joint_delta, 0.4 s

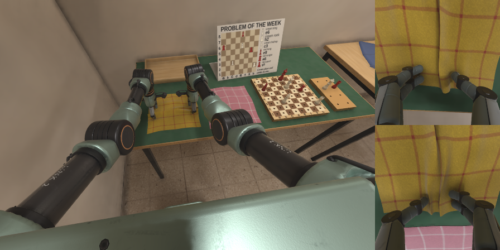R joints 51 -12 36 -8 -87 11, 645 -116 16, 1 0 -100, 100 -2 1, 41, tips 0 -26 144, 12 29 146, -12 35 146. L joints 53 -14 31 -8 -84 11, 648 95 17, 2 0 -100, -100 2 -2, 53, tips 0 35 145, 12 -36 147, -12 -34 146. Torso joints 702. Base. Head -9 57. Camera 122 -10 670, 53 -8 -84, -15 -99 0

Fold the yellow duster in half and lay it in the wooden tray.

R497500499501500500474t500511499i500488499m500486499 L494500505499498499464t500479496i500518497m500518497 B500500500
